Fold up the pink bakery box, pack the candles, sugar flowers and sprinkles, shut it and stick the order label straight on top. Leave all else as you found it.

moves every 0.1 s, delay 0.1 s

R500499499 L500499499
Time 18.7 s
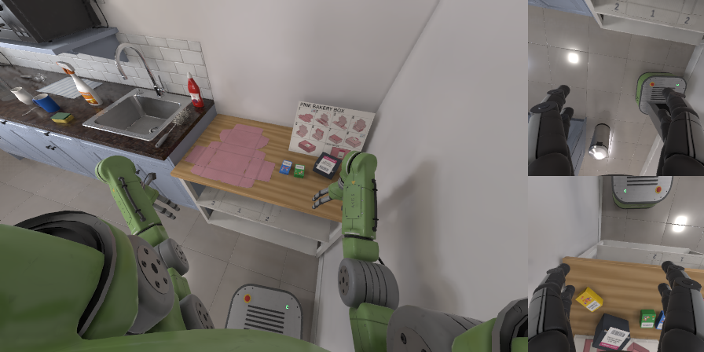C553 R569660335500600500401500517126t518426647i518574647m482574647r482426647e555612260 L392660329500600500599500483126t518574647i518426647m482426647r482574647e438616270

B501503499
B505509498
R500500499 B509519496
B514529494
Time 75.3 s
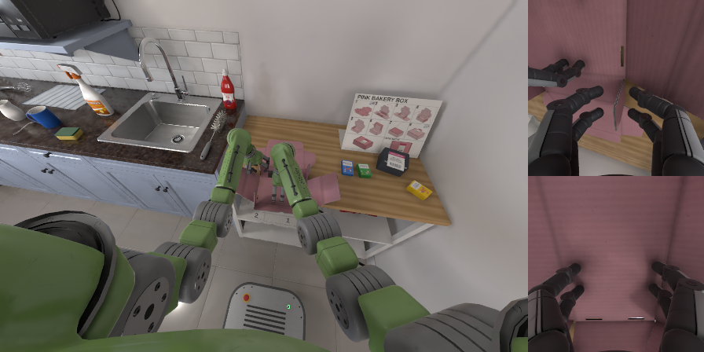C553 R516679365499600500489500401101t519442647i518559646m482558646r482442646e536617291 L495668395531592523405527519035t518526646i518474646m482474647r482526647e463620305

Ri500498501
Rm500498501r500507502 L500499499
hold
Lt500505500i500495500m500509501r500491501
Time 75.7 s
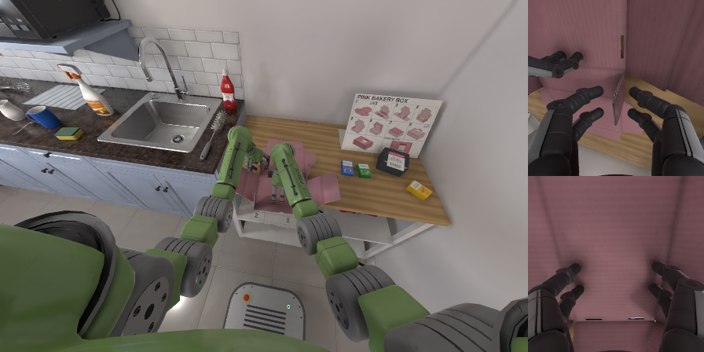C553 R517679366499600500489500401100t519442647i518558647m482558647r482441646e536617291 L495668396531592523405527518035t518526646i518474646m482474647r482526647e463620305

Lm500515497r500484497
Ri500498501 Lm500516496r500484496
Rr500508501 Lt500502500m500517495r500483495
Li500499500m500514496r500485495
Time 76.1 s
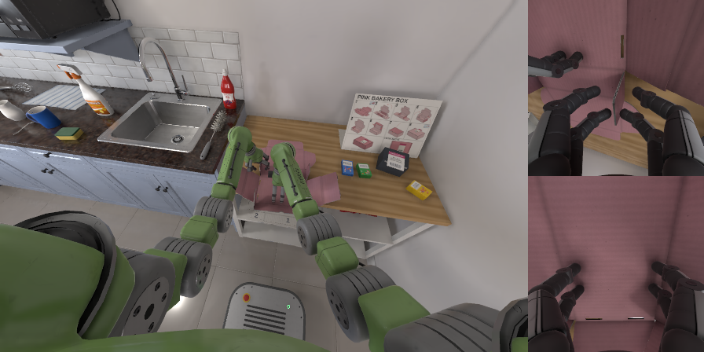C553 R516679366499600500489500401100t519442647i518559647m482558647r482441647e536617291 L495668396530592523405527518045t518531646i518470647m482490643r482510644e463620305

Lm500511497
Lm500514494r500485494
Rr500509502
Lm500514494
Ri500497501
hold
Rm500498500
Rr500509501
L501498497499500500500
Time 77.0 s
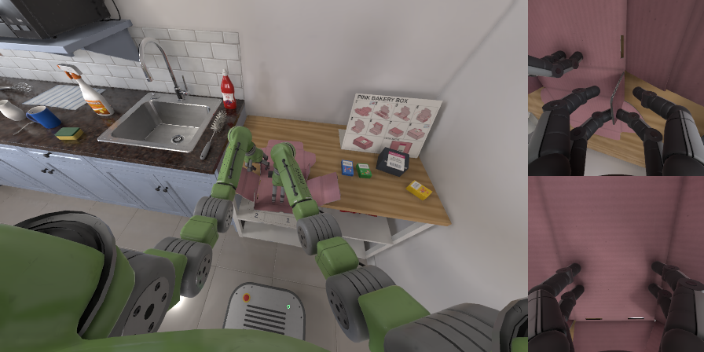C553 R517679366499600500489500401100t519442647i518559646m482558647r482441647e536617291 L495668396530592523405527518046t518531646i518469647m482493644r482507644e463620305

L500495492497500500500
L499492486496500501500
Ri500496501 L498491482495500501500
L499492479494500501500
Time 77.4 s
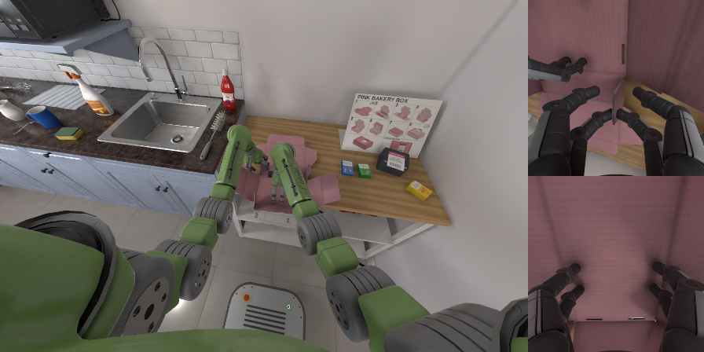C553 R516679365499600500490500401101t519442647i518559646m482559646r482442646e536618290 L494665391530594519405527517046t518531646i518469647m482493644r482507644e462620303

Rr500509502 L498494477493500501500
Ri500495502 L498497476493500500500
Rm500497501 L498500476493501500500
L498503476493501501500e499504492
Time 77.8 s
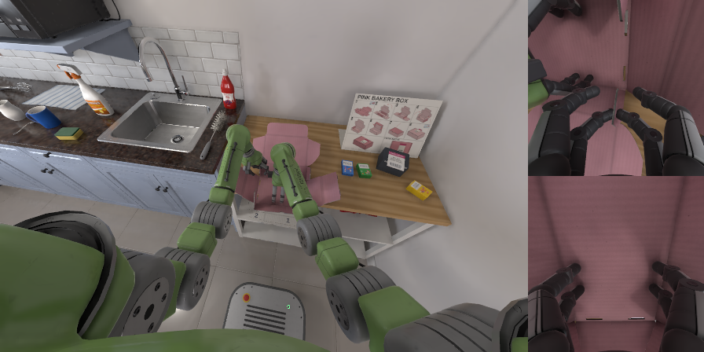C553 R516679365499600500490500400101t519442647i518559646m482559646r482442647e536618290 L493664380529595510405527514046t518531646i518469647m482492645r482507644e462620300

Ri500494502 L499507477493500501500e499505493
L499510478492500501500e499505494
Rm500497501 L498513479492500501500
L498516481493501501500
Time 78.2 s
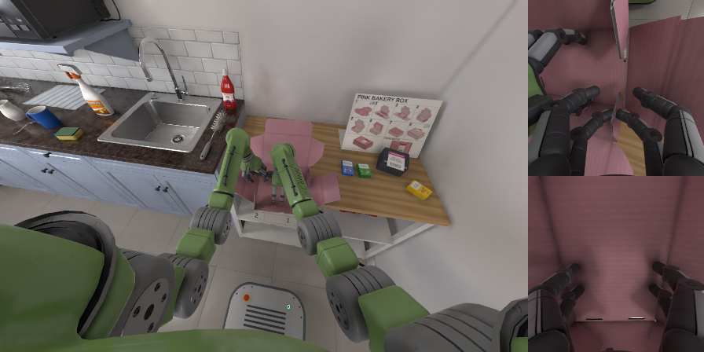C553 R516679365499600500490500400101t519442647i518559647m482558647r482442647e536617291 L492667373528596502404527512046t518531646i518469647m482492645r482506644e461622297

Ri500494501 L499517484495501500500
L500515489497500500500
Ri500493501 L500509494
hold
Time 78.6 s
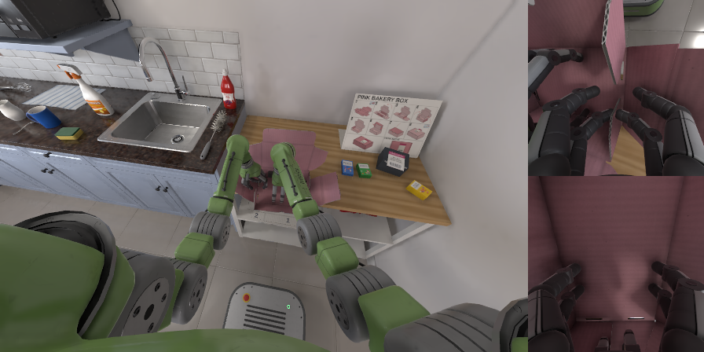C553 R516679366499600500490500401100t519442647i518559647m482558647r482442647e536617291 L492671368527596498404528511046t518531646i518469647m482492645r482506644e461624295

hold
R503498494t500502500i500494501m500496500r500507501
R505485493499503499500t500508500i500490500m500492500r500509500
R510476493500512500500t500511500i500489500m500489500r500511500
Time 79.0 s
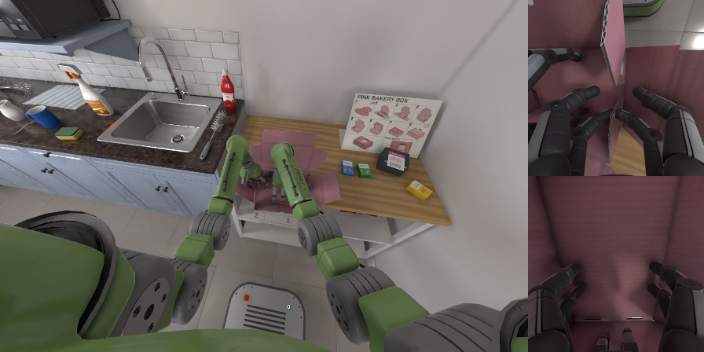C553 R517677364500600499488499401092t519445647i518553647m482554647r482447647e536617289 L492671368527596498404528511046t518531646i518469647m482492645r482506643e461624294

R516473491500522501500t500509500i500490499m500489500r500510499
R519476488499528502500t500506500i500488500m500488500r500511500
R521477488498529502500t500505500i500488500m500489500r500512500
R521478489498529501500t500506500i500488500m500488500r500512500
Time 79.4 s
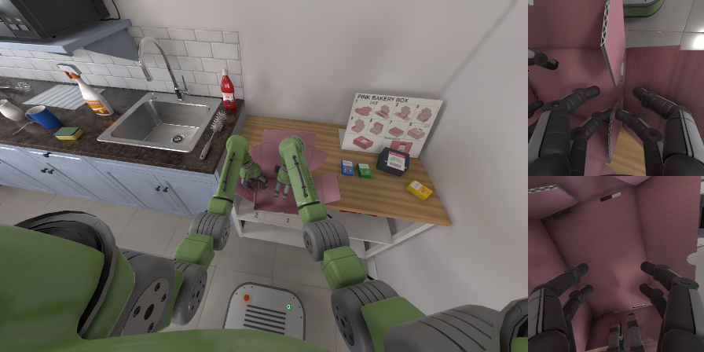C553 R524667360497600499454498411068t519455647i518539647m482541647r482460647e540616285 L492671368527596498404528511046t518531646i518469647m482492645r482506643e461624294

R521478489498529501500t500507500i500488500m500488500r500512500
R521479488498529502500t500509500i500488500m500488500r500512500
R522480488497529502500t500512500i500495500m500489500r500507500
R522483488497528501500t500512500i500495500m500494500r500506500 L501502498500500504500
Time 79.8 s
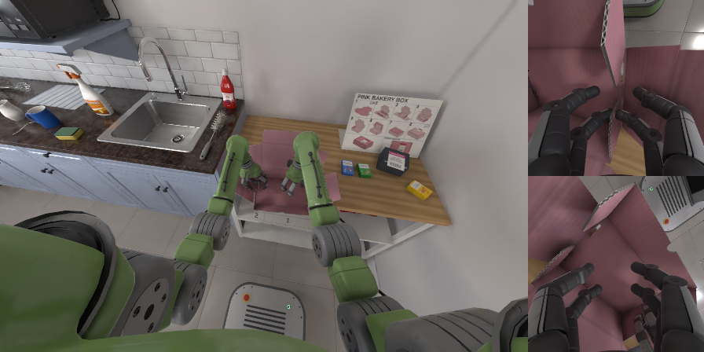C553 R533658355494600499422494438045t519466647i518527647m482527647r482473647e545612281 L492672368527596498404528511046t518531646i518469647m482492645r482506643e461624294

R522487488498528501500t500511500i500496500m500496500r500504500 L501503498500500508500
R523492488498529501500t500508498i500484496m500486496r500515496 L502503498500500510500
R523494488498529502500t500502500i500498500m500499500r500502500 L502503497500500510500
R523496488498528502500t500506499i500493498m500493498r500507498 L502503497501500510500
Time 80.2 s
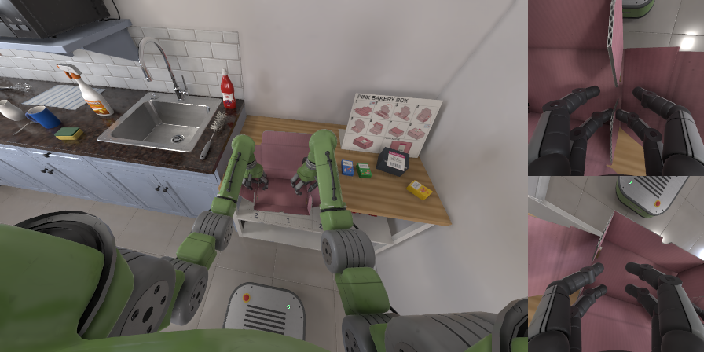C553 R542654351491600499404491475024t519477646i518517645m482517645r482483645e549609276 L492672367516599498402516511046t518531646i518469647m482492645r482506643e464623294

R522498488499527501500t500500501i500506502m500506502r500494502 L501502498501500509500
R518502489499523501500m500504501 L501501498500500506500
R513507492499516501500r500495501
R506512496499508500500
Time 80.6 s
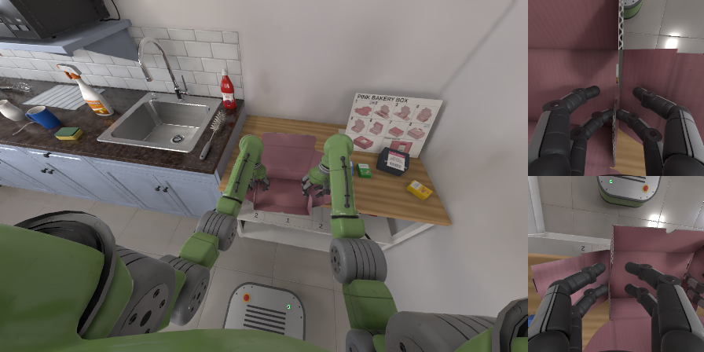C553 R550655347489599501401489508029t519477647i518522647m482522647r482478647e552609271 L492672367507600499401507511046t518531646i518469647m482492645r482506644e466623294

R502516498i500501500
R500518499
R500517499
R499511499
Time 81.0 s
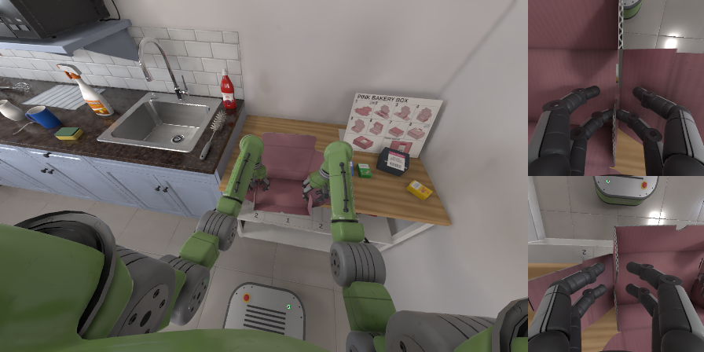C553 R551662346490599500401490510030t519477647i518523647m482522647r482477646e552613270 L492672367507600499401507511046t518531646i518469647m482492645r482506644e466623294

hold
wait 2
R500500499
Rt500509500i500492500m500509500r500492500
Rt500517499i500482494
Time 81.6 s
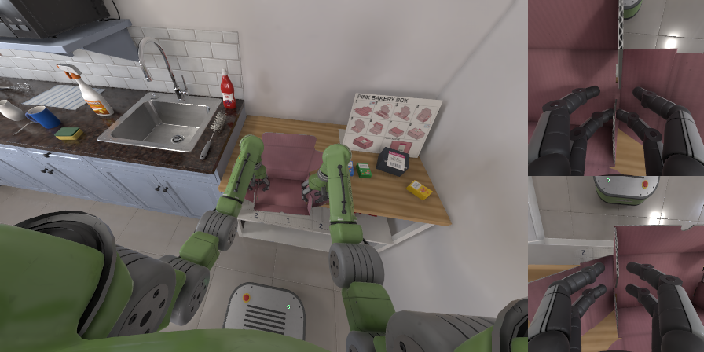C553 R550663346490599500401490510027t519479647i518522647m482524647r482476647e552614270 L492672367507600499401507511046t518531646i518469647m482492645r482506644e466623294

Ri500482493
Ri500482492m500503500
Ri500486494
Rt500505499i500485493
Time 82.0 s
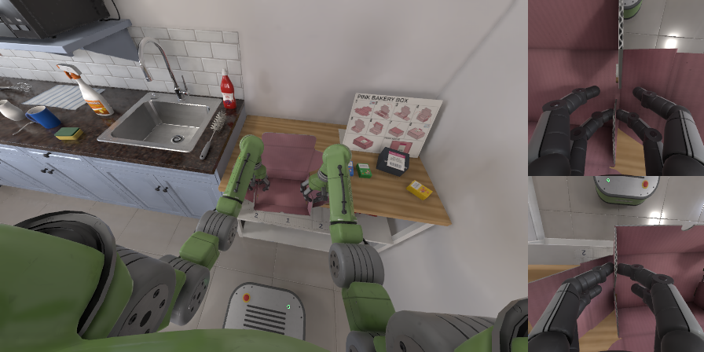C553 R550663346490599500401490510000t519491647i518506642m482531647r482469647e552614270 L492672367507600499401507511046t518531646i518469647m482492645r482506644e466623294

Rt500508498i500484492
Rt500511496i500485491
Rt499514494i500485491
Rt499517492
Rt499519490
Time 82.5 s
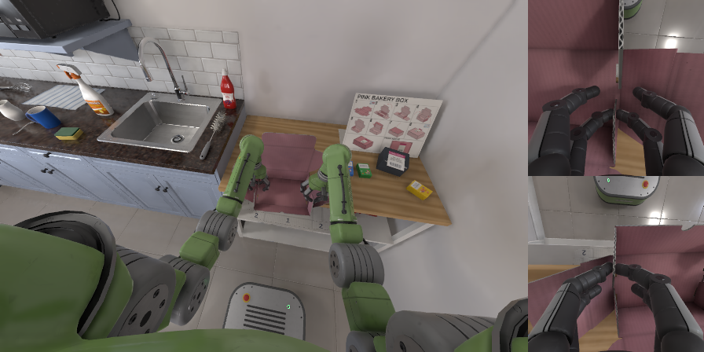C553 R551663346490599500401490510000t518491647i518505642m482531647r482469647e552614270 L492672367507600499401507511046t518531646i518469647m482492645r482506644e466623294

hold
hold
hold
hold
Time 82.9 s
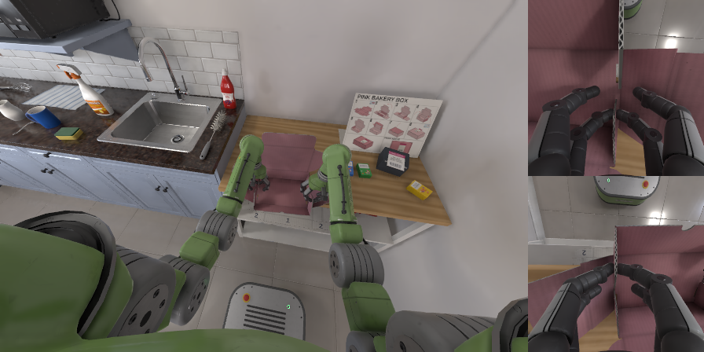C553 R550663346490599500401490510000t518493646i518506642m482531647r482469647e552614270 L492672367507600499401507511046t518531646i518469647m482492645r482506644e466623294

R499498500
R498498500
hold
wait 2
R501500508 L500500499
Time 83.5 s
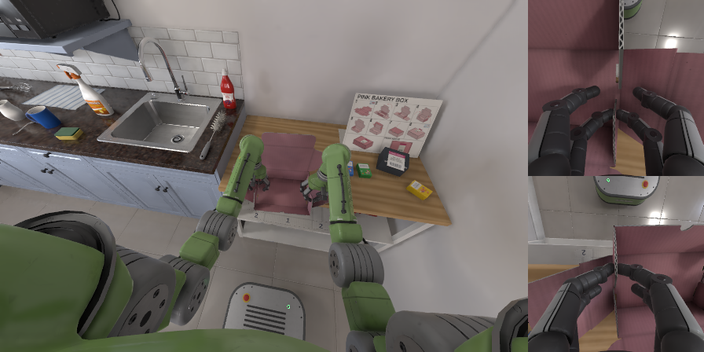C553 R550663347490599500401490510000t518493646i518507642m482531647r482469647e552613270 L492672367507600499401507511046t518531646i518469647m482492645r482506644e466623294

R502502516501501501500 L500499499
R503504521
R503507520
R502511519
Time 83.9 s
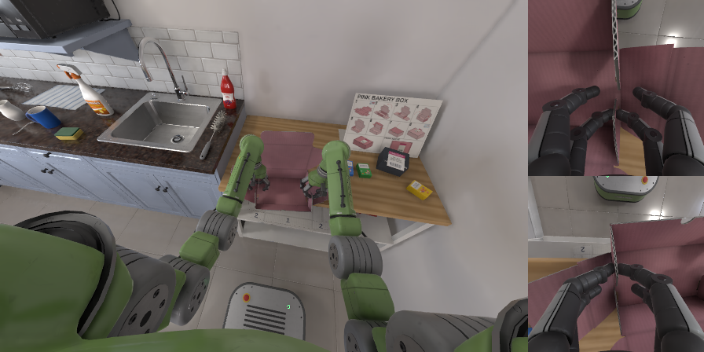C553 R551664355489599501401489510000t518494646i518507642m482531647r482469647e553612278 L492672367507600499401507511046t518531646i518469647m482492645r482506644e466623295

R501514517
R501517515
R501519512t501499501
R501515506
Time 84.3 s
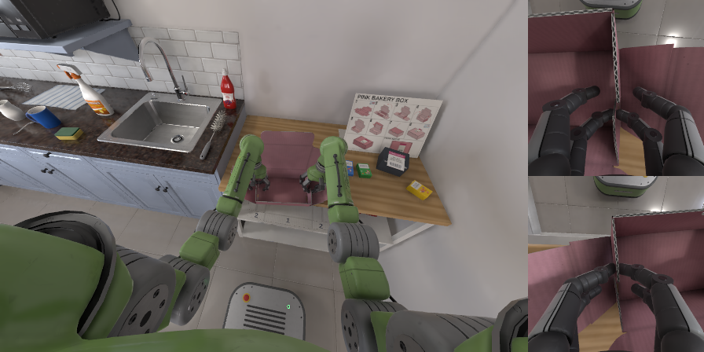C553 R552669362489599501401489510000t518494645i518508642m482531647r482469647e554611285 L492672367507600499401507511046t518531646i518469647m482492645r482506644e466623295

Rt501498502
R500506497t501504500
Rt500510497
Rt499516493
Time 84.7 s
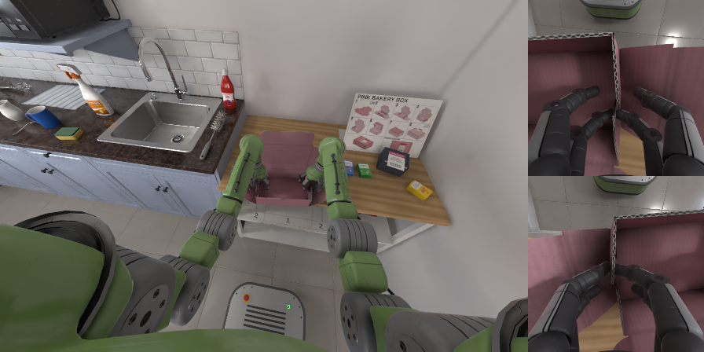C553 R552670363489599501401489510000t519487649i518502639m482531647r482469647e554612285 L492672367507600499401507511046t518531646i518469647m482492645r482506644e466623294

Lt500491500i500510500m500510495r500491496
Lt500482501i500514499m500514492r500486492
Lt500481500i500518495r500483490
Lt500483499i500518494
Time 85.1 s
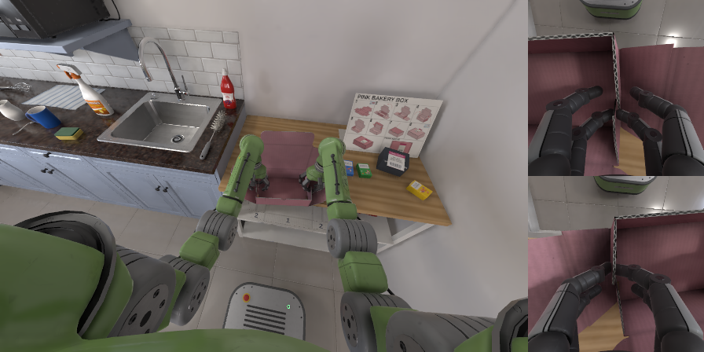C553 R552670363489599501401489510000t519489648i518503640m482531647r482469647e553612285 L492672367507600499401507511024t518519647i518479646m482492644r482506643e466623294

L500500499i500516494
Li500514496r500483490
Lt500497499i500513496
Lt500495498i500513495
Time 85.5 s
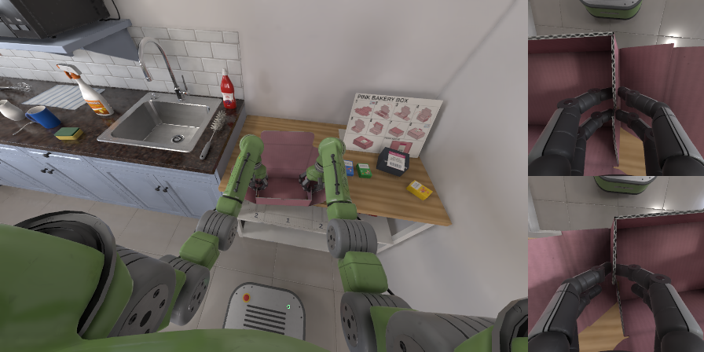C553 R552670363489599501401489510000t519489648i518503640m482531647r482469647e553612285 L492672367507600499401507511000t518509647i518493642m482492644r482505643e466623294

hold
hold
R500502497t500503499i500493497 L500502499r500490496
Rt500501500i500499500 L500503499t500491496r500485493
R500501497t500499500i500501500m500501500r500499500 L500504499t500488494
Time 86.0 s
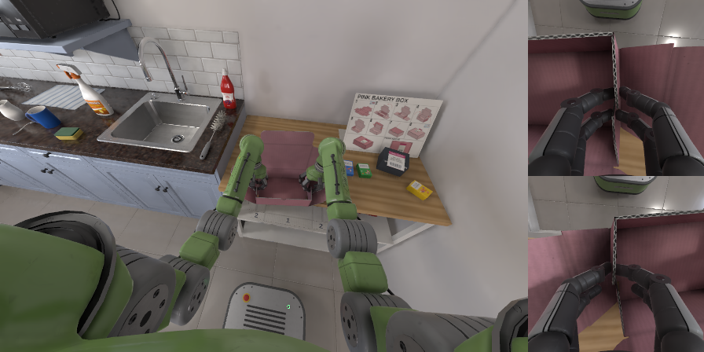C553 R552670363489599501401489510000t519488648i518503640m482531647r482469647e553612285 L492672367507600499401507511000t518510647i518495642m482492644r482506643e466623295

R500496497t500499499i500502500m500502500r500498500 L499505499t500485493r500484491
R502478498t500498499i500502500m500503500r500497500 Lt500483491r500483490
R507460500t500498500i500502500m500504500r500496500 L499505499500500500500t500481490
R523463502502499505500t500489499i500514503m500509500r500491500e514486504
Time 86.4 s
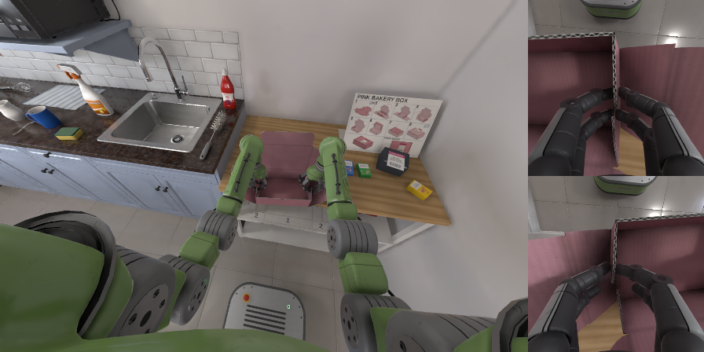C553 R553664363489599502401489510004t519486647i518506640m482533647r482467647e554608285 L492672367507600499401507511000t518507646i518493642m482491644r482505642e466623295

R540477503503498510500t500484499i500520505m500510500r500490500e525492504
R553489504504497512500i500519505m500506500r500494500
R559493505505497513500i500513503m500501500r500499500
R560495504505497513500t500498500i500507502m500497500r500502500
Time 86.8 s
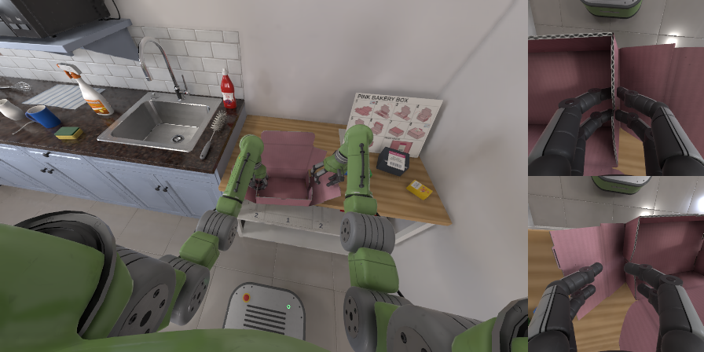C553 R570655364476597506403475506038t519471647i518524645m482541647r482459647e567604288 L492672368507600500401507511000t518506645i518492642m482491644r482505642e466623295

R557496504506497512500i500504501m500496500 L499504499
R545501503505498510500m500495500r500503500
R532507502503499507500m500495500r500504500
R516514501m500495500r500504500
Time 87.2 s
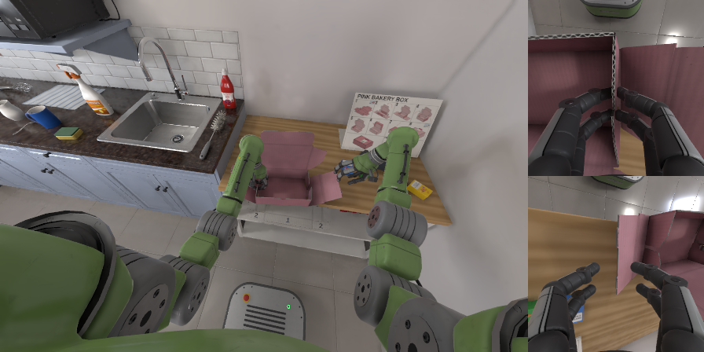C553 R590654366459591511409459501043t519470647i518529647m482537647r482461647e581600291 L492672367507600500401507511000t518506645i518492642m482491644r482505642e465623295

R504518501501500500500m500495500r500505500
R498513500m500495500r500505500
Rr500505500
Rr500504500
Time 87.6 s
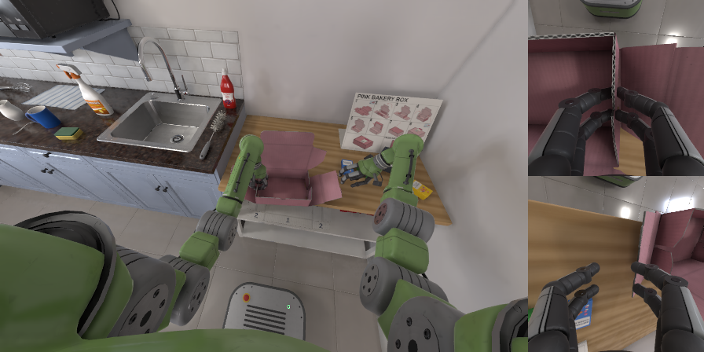C553 R593660366458590512410457500044t519470647i518529647m482532647r482466647e582602292 L492672367507600500401507511000t518506645i518492642m482491644r482504642e465623295

Rr500503500
R499501499
R501511498
R501518496
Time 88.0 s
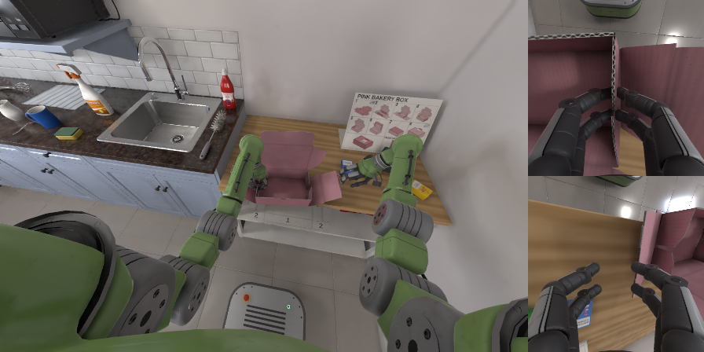C553 R593661366458590512409458500044t519470647i518529647m482530647r482470647e582603291 L492672367507600500401507511000t518506645i518492642m482491644r482504642e465623295

R493508497500501498500
R483491500500501497500
R476481501500500495500
R472479501499500495500m500504501
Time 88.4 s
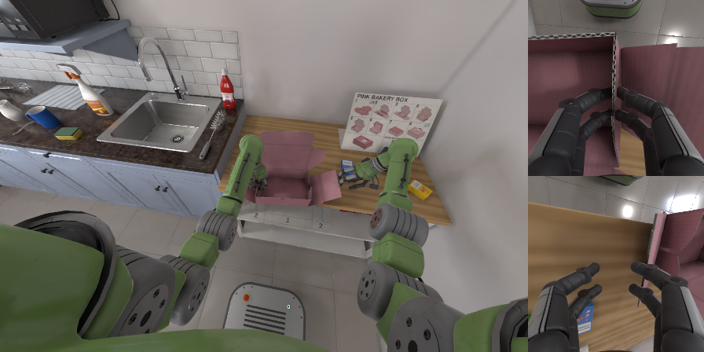C553 R590661366460591513408460501042t519470647i518528646m482526646r482470647e577605289 L492672367507600500401507511000t518506645i518492642m482491644r482505642e465623295

R467485501499500501500i500503501m500505501
R463493501500499508500m500506501
R465502501500498514500i500502500
R467507502500498516500m500503500
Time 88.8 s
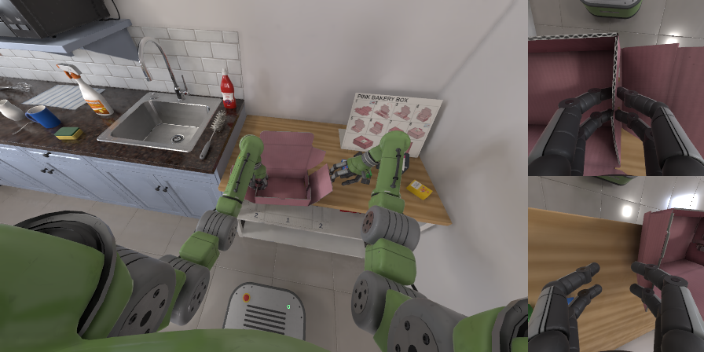C553 R578656366456589512410456500044t519470647i518530647m482530647r482470647e574605288 L492672367507600500401507511000t518506645i518492642m482491644r482504642e466623295

R471509502501499511500
R473510501i500499500
R476508500
R479504501500500499500m500500501
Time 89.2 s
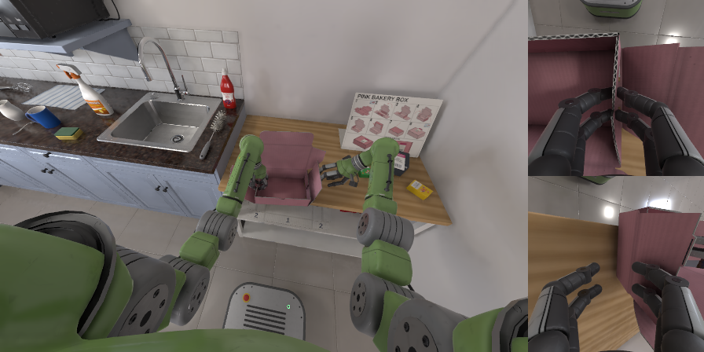C553 R565660367445583512417445499045t519470647i518530647m482532647r482470647e570607287 L492672367507600500401507511000t518506645i518492642m482491644r482505642e465623295

R484501501m500499500
R487500500
R488500500
R487502500
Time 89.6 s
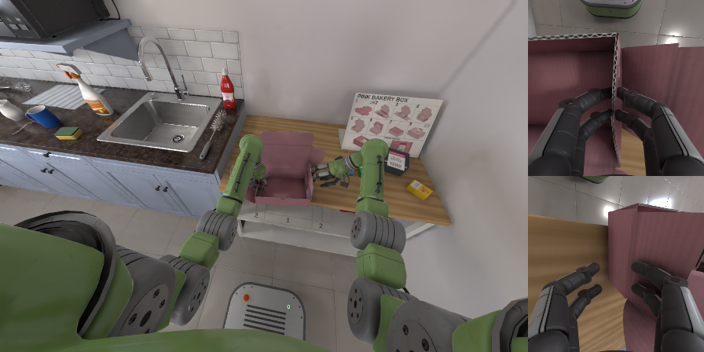C553 R559661367446583512416446499043t519470647i518529647m482530647r482470647e568609287 L492672367507600500401507511000t518506645i518492642m482491644r482505642e466623295

R485505500i500502500m500501500
R485509500499500499500i500504501
R486513500499500497500
R488516500499500495500i500507503m500503501
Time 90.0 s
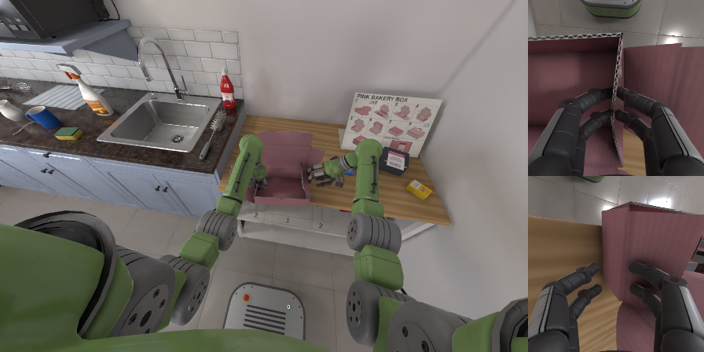C553 R555662368446583512416446499040t519470647i518526644m482529646r482470647e565610287 L492672368507600500401507511000t518506645i518492642m482491644r482505642e465623295

R491517499500501492500i500508503m500501500
R494516499500502488500i500507503
R496516498499502484500m500499500
R496517498499502483500i500497501
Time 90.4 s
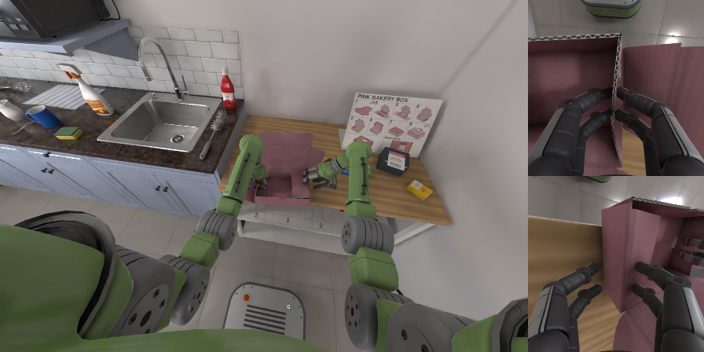C553 R553667368457589512410456500050t519470647i518536647m482531646r482470647e561612285 L492672368507600500401507511000t518506645i518492642m482491644r482505642e466623295

R497514498499501488500i500495500
Ri500494500
Ri500493499m500496500
Ri500493499m500496500
